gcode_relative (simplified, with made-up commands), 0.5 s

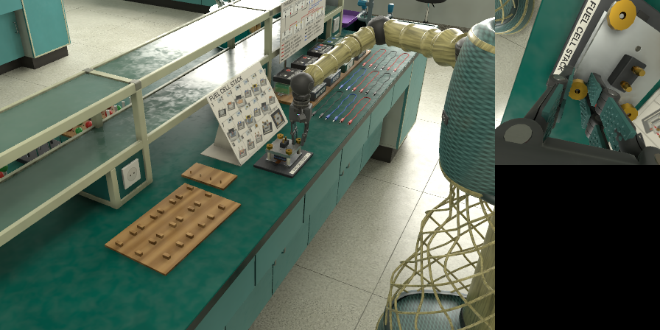R 634 -323 922, 0 0 -100, 97 -22 0, 21. Base. Camera 674 1484 1934, 8 -84 -53, -100 -9 0

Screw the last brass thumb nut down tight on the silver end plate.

G91 G1 X-0.2 Y1.0 Z-0.2 A0.0 B0.0 C0.2 S35.7
